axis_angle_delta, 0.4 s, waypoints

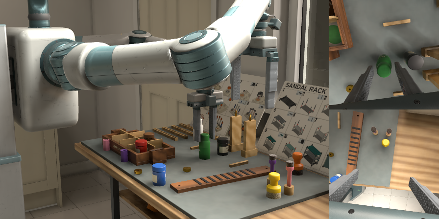R 465 -499 311, 0 0 -100, -4 -100 0, 128. L 598 -109 94, 0 0 -100, 100 0 0, 54. Base. Camera -323 -1366 541, 50 84 -22, 86 -52 -1

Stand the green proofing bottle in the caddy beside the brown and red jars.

right position: 0.0 0.0 0.0
left position: 0.0 0.0 0.0; rotation: 0.09 -0.56 0.83 0.6; gripper: 2.7
base: 0.0 0.0 0.0
